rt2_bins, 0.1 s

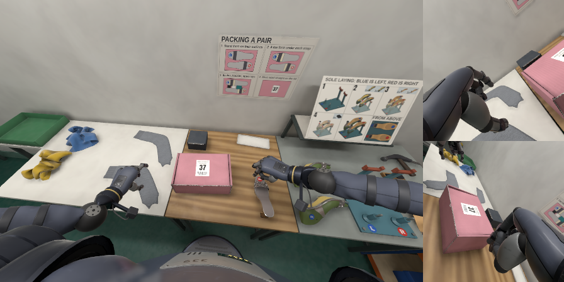R 407 -148 232, 19 32 -93, 47 80 38, 0, tips 21 44 80, 17 48 124, 6 44 75, -10 40 66, -22 38 60. L 363 321 212, 47 -3 -88, -88 6 -47, 47, tips 15 -4 124, 15 -89 125, 6 -43 74, -10 -40 66, -21 -40 59. Base. Head 6 50. Camera 126 8 768, 63 6 -77, 10 -100 0

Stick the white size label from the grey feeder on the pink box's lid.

0 128 128 128 128 128 128 226 126 115 145 129 139 129 127 134 145 127 130 145 129 126 138 128 128 128 128 128 128 131 128 128 128 128 128 128 128 128 128 128 128 128 128 128 128 128 128 128 128 128
